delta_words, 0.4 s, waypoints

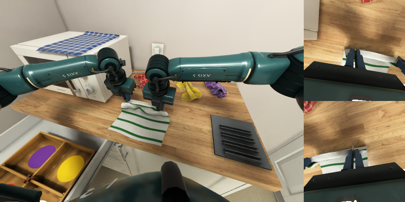R 35 342 342, 9 96 27, 95 0 -32, 7. L -115 341 399, 8 96 28, 95 1 -32, 6. Base. Head 8 42. Camera 586, 0 67 74, 100 0 0

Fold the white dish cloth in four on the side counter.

R left 11 down 4 near 35 tipaway 5 tipright 2 close 2 L left 11 down 4 near 35 tipaway 6 tipright 2 close 1 B500500500 E501500
